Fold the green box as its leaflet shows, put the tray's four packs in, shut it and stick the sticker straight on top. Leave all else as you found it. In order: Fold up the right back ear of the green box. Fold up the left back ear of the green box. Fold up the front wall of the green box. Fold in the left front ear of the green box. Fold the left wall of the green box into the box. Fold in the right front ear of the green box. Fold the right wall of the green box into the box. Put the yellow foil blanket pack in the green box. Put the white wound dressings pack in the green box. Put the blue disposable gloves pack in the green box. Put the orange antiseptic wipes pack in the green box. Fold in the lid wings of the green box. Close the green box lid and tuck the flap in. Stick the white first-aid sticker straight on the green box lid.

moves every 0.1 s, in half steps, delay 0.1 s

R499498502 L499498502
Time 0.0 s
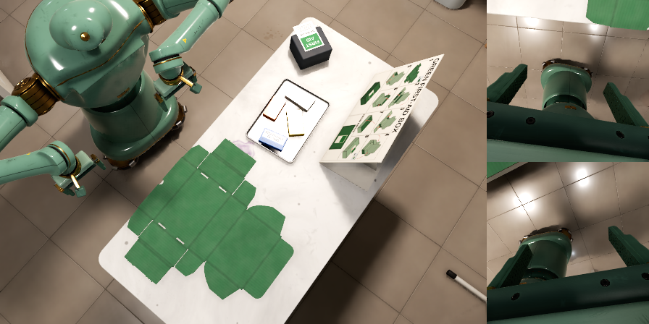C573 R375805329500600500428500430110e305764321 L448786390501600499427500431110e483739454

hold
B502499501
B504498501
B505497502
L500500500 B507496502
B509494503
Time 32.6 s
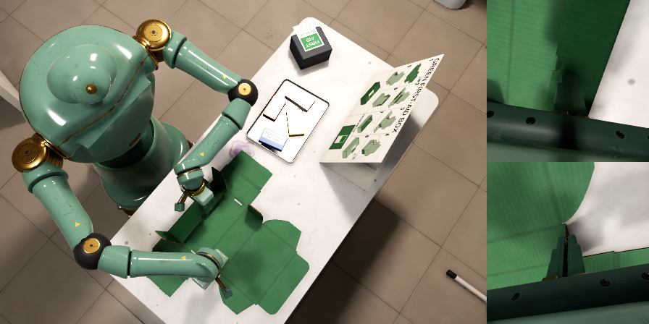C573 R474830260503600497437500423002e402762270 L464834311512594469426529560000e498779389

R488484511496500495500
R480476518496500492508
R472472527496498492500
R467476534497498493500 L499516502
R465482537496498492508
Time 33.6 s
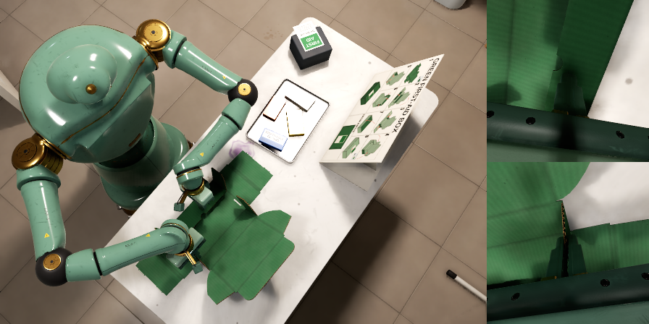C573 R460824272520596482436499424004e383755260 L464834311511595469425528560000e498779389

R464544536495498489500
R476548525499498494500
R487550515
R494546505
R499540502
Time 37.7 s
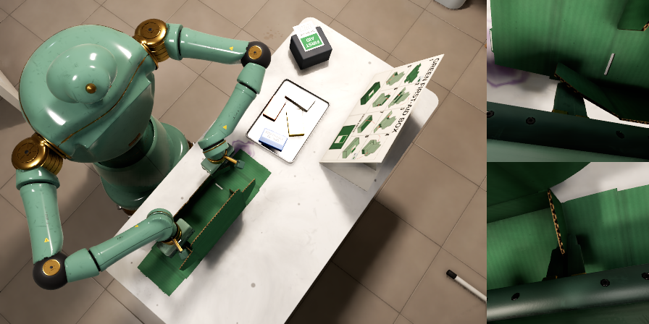C573 R453838278527594478436500423002e378763258 L480837345507600494435500424000e507764411

L516502448504500505500
L506506438504500505500
L491506438507500505500
L478502444505500503500
L463500451502500504500
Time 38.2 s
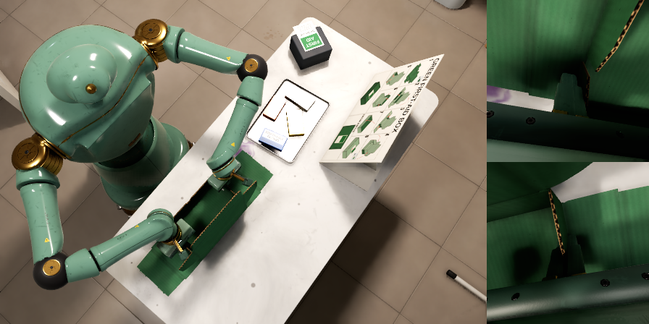C573 R453838278527594477435500424002e378763258 L483837332502600499435500424000e504766399

L455500462502500504500
L448500477
L449500489
L457500500
L468500505
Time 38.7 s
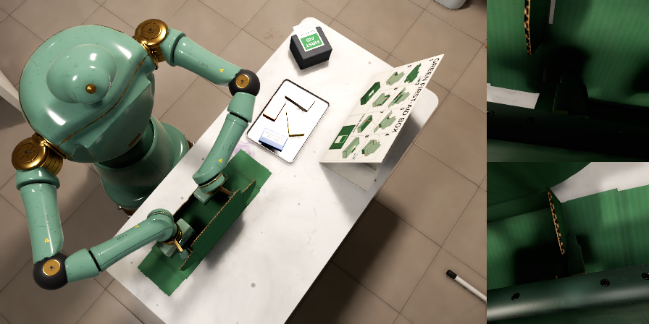C573 R453838278527594478436500423002e378763258 L471837324499600501435500424000e498765388

L481500504
hold
hold
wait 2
L506500499
L534498496
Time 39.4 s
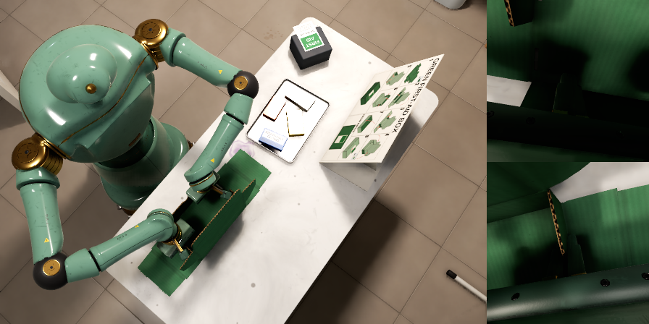C573 R453838278527594478436500423002e378763258 L466837324499600501435500424000e498765387

L562494498
L572488515498500499500
L572484537498500496500
L577488555500500490500
L583492564503500485500
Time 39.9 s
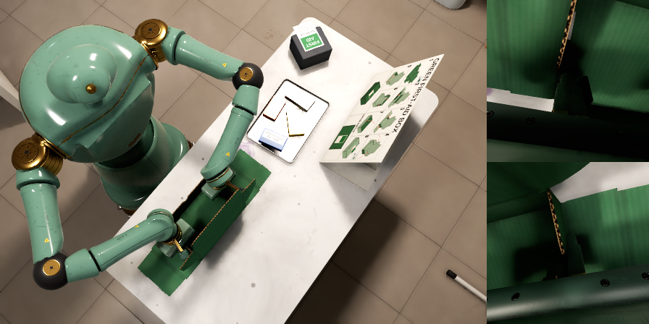C573 R453838278527594478436500423002e378763258 L480834328500600500435500424000e502764395

L588494567507500483500
L589494565507502483500
L587494564507502483500
L583494564507500483500
L572506554506500485500
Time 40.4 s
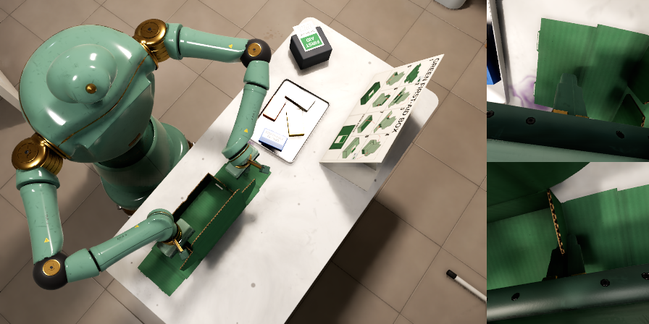C573 R453838278527594478436500423002e378763258 L503832346515599503435513425000e508761413

L557520541505500486500
L532530524
L513532509
L504526501
L501520498
